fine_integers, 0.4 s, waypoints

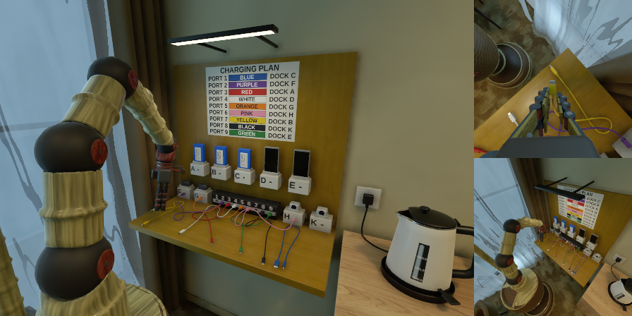R 516 258 81, -13 13 -98, 65 76 1, 15. Base. Camera -181 -457 552, 87 42 -26, 43 -90 0
51575,25820,8131,-10251,-27871,-1112,1462,0,0,0

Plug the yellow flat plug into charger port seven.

53849,18653,8775,-16840,-24723,-1633,38,-5,0,0
